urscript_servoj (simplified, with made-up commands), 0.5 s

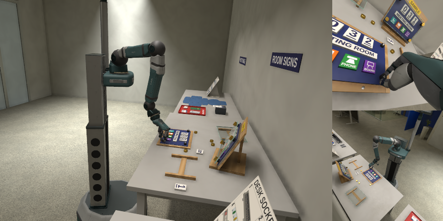R joints 46 71 122 -51 0, 351 -276 32, 0 0 -100, 70 -72 0, 5, tips 16 32 124, 16 60 126, 7 45 62. Torso joints 887. Base. Camera 170 -1566 606, 14 95 -28, 99 -13 5
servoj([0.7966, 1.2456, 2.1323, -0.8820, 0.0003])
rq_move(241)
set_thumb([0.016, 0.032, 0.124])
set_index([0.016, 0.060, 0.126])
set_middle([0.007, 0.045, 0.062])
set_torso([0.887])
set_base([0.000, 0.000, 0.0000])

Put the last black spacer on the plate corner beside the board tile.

servoj([0.7960, 1.2594, 2.1216, -0.8850, 0.0007])
rq_move(255)
set_thumb([0.017, 0.043, 0.121])
set_index([0.018, 0.049, 0.122])
